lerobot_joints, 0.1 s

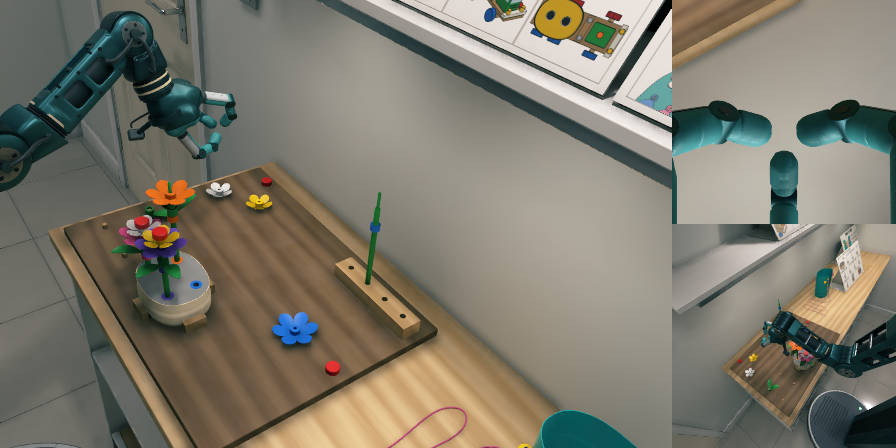R joints -14 13 110 -21 -109 -26, 562 69 1068, 76 12 -64, 47 57 67, 19, tips 0 -18 136, 16 9 136, -15 9 136. Torso joints 840. Base. Camera 119 -850 1634, 49 62 -61, 82 -58 7
{"j1.pos": -13.7, "j2.pos": 12.9, "j3.pos": 110.1, "j4.pos": -21.0, "j5.pos": -109.0, "j6.pos": -25.5, "grip.pos": 13, "thumb_x.pos": 0.0, "thumb_y.pos": -17.8, "thumb_z.pos": 136.4, "index_x.pos": 15.5, "index_y.pos": 9.0, "index_z.pos": 136.3, "middle_x.pos": -15.5, "middle_y.pos": 8.9, "middle_z.pos": 136.0, "t1.pos": 839.8, "forward.pos": 0.0, "left.pos": 0.0, "turn_left.pos": 0.0}

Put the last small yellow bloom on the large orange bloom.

{"j1.pos": -17.0, "j2.pos": 15.8, "j3.pos": 105.2, "j4.pos": -32.5, "j5.pos": -105.4, "j6.pos": -42.1, "grip.pos": 13, "thumb_x.pos": 0.0, "thumb_y.pos": -17.3, "thumb_z.pos": 136.4, "index_x.pos": 15.0, "index_y.pos": 8.5, "index_z.pos": 136.1, "middle_x.pos": -15.0, "middle_y.pos": 8.5, "middle_z.pos": 135.8, "t1.pos": 839.8, "forward.pos": 0.0, "left.pos": 0.0, "turn_left.pos": 0.0}
